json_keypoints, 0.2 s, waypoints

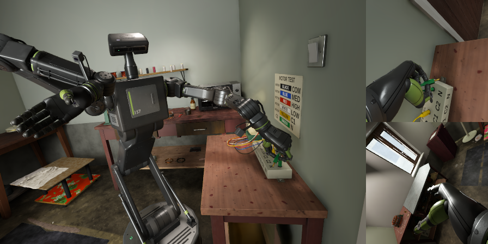R 409 -402 402, 89 -44 -14, -46 -84 -28, 96, tips 15 -12 123, 21 106 124, 4 106 125, -13 107 122, -28 104 102. L 653 222 89, -9 33 -94, -100 -2 9, 1, tips 18 -34 106, 19 -56 108, 7 -44 63, -11 -42 56, -22 -41 51. Base. Camera 908 -408 449, -76 59 -27, 64 76 -13
{"right": {"points": [302.5, -349.4, 418.1, 435.8, -353.0, 418.0, 382.6, -450.9, 385.8], "thumb": [14.9, -12.1, 123.0], "index": [21.1, 105.7, 124.2], "middle": [3.9, 106.3, 125.3], "ring": [-12.6, 106.7, 121.6], "little": [-28.2, 104.4, 102.2]}, "left": {"points": [664.3, 182.4, 201.4, 642.7, 221.3, 89.5, 663.7, 221.7, 87.6], "thumb": [17.6, -34.3, 106.2], "index": [18.9, -56.3, 107.9], "middle": [6.7, -44.4, 63.1], "ring": [-10.5, -42.2, 56.1], "little": [-22.0, -41.4, 51.3]}, "base": [0.0, 0.0, 0.000]}

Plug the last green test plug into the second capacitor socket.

{"right": {"points": [302.4, -349.2, 418.2, 435.6, -352.7, 418.2, 382.5, -450.6, 385.9], "thumb": [14.9, -12.0, 123.1], "index": [21.1, 105.6, 124.3]}, "left": {"points": [657.8, 187.8, 199.5, 628.5, 244.8, 97.5, 648.2, 248.0, 95.6], "thumb": [18.4, -39.4, 103.9], "index": [19.8, -50.8, 105.2], "middle": [6.7, -44.5, 63.1], "ring": [-10.7, -42.5, 55.8], "little": [-21.4, -41.0, 51.6]}}
